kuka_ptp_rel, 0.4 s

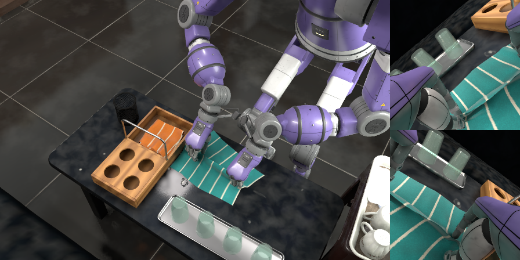R joints 39 44 -55 109 -10 -55 72, 390 -167 452, -1 0 -100, 100 0 -1, 12, tips 15 29 124, 15 68 125, 7 44 74, -10 40 66. L joints 37 11 -49 98 -22 -64 52, 407 -12 462, 0 0 -100, -100 8 0, 0, tips 15 -34 125, 17 -48 124, 7 -45 63, -10 -43 56. Torso joints 231. Base. Camera 958 252 1485, -49 -38 -79, -61 79 0

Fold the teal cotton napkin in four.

R: PTP_REL {A1 0.06, A2 0.01, A3 0.02, A4 0.01, A5 0.07, A6 -0.02, A7 -0.05}
R: GRIP(3.6)
R: SET_thumb({thumb_x 0.1, thumb_y 3.8, thumb_z 0.8})
R: SET_index({index_x 1.0, index_y -3.7, index_z 0.5})
